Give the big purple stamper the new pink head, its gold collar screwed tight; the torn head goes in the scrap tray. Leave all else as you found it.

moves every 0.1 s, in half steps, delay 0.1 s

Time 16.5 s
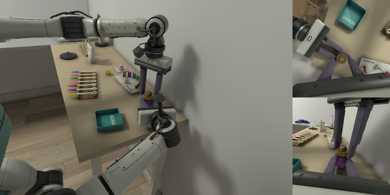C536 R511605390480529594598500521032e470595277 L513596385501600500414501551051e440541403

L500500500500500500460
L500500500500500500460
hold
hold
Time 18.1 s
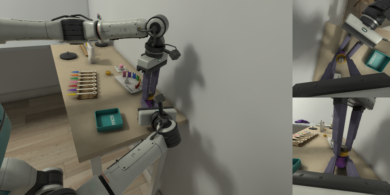C536 R512605390480529594598500521032e470595277 L513596385500600500460500408040e441544401

L502500500500390498500
L502500500500388498500e500514498
L502500500500388500500
L502500500500390500500
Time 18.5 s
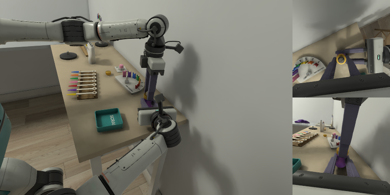C536 R512605390480529594598500521032e470595277 L513596385500600500542500409040e441546400

L502500500500390498500
L502500500500390498500
L502500500500390500500
L502500500500388500500
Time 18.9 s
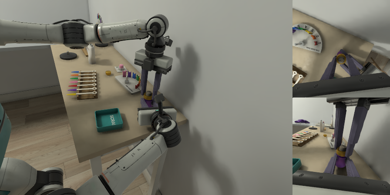C536 R512605390480529594598500521032e470595277 L513596385500600500595500469040e442547400

L502500500502388500500
L500500500502390500500e501514492
L500500500500390498500
L502500500500396498500
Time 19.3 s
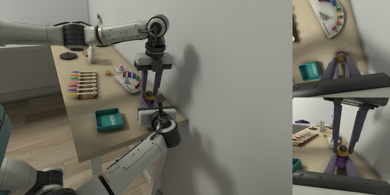C536 R511605390480529594598500521032e470595277 L513596385500600500587500550040e442550399

R500500500 L502500500500434500500
hold
hold
hold
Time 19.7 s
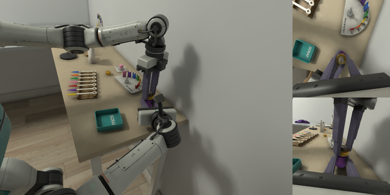C536 R512605390480529594598500521032e470595277 L513596385500600500561500580040e442550398

L500500500500500498511
hold
L500500500500500500500
L502500500
